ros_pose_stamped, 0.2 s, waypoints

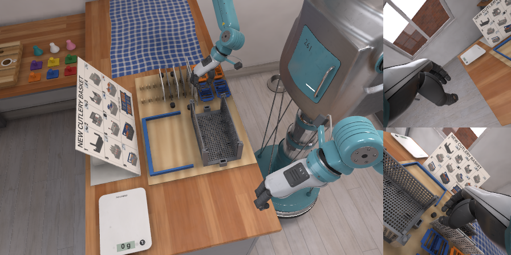R 438 -182 150, 5 1 -100, 99 -10 5, 13, tips 15 33 124, 21 60 125, 4 61 125. L 480 390 393, 0 0 -100, -100 1 0, 40, tips 15 -19 124, 21 -74 125, 4 -74 125. Base. Camera 706 564 1027, -15 -54 -83, -94 34 -5
right_pose: {position: {x: 0.4381, y: -0.1818, z: 0.1498}, orientation: {x: 0.741, y: 0.671, z: 0.020, w: 0.014}}
right_gripper: {position: 0.0126}
right_thumb: {thumb_x: 0.0152, thumb_y: 0.0329, thumb_z: 0.1241}
right_index: {index_x: 0.0212, index_y: 0.0604, index_z: 0.1251}
right_middle: {middle_x: 0.0039, middle_y: 0.0607, middle_z: 0.1251}
left_pose: {position: {x: 0.4797, y: 0.3902, z: 0.3931}, orientation: {x: 0.704, y: -0.711, z: 0.002, w: 0.001}}
left_gripper: {position: 0.0400}
left_thumb: {thumb_x: 0.0148, thumb_y: -0.0191, thumb_z: 0.1242}
left_index: {index_x: 0.0210, index_y: -0.0739, index_z: 0.1252}
left_middle: {middle_x: 0.0042, middle_y: -0.0743, middle_z: 0.1254}
base: {forward: 0.0000, left: 0.0000, turn_left: 0.000}

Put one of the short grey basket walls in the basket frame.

right_pose: {position: {x: 0.4538, y: -0.2339, z: 0.1498}, orientation: {x: 0.744, y: 0.668, z: 0.022, w: 0.023}}
right_gripper: {position: 0.0125}
right_thumb: {thumb_x: 0.0153, thumb_y: 0.0327, thumb_z: 0.1241}
right_index: {index_x: 0.0212, index_y: 0.0597, index_z: 0.1255}
right_middle: {middle_x: 0.0038, middle_y: 0.0610, middle_z: 0.1251}
left_pose: {position: {x: 0.4796, y: 0.3904, z: 0.3930}, orientation: {x: 0.704, y: -0.710, z: 0.001, w: 0.001}}
left_gripper: {position: 0.0399}
left_thumb: {thumb_x: 0.0146, thumb_y: -0.0188, thumb_z: 0.1240}
left_index: {index_x: 0.0210, index_y: -0.0741, index_z: 0.1252}
left_middle: {middle_x: 0.0043, middle_y: -0.0745, middle_z: 0.1249}
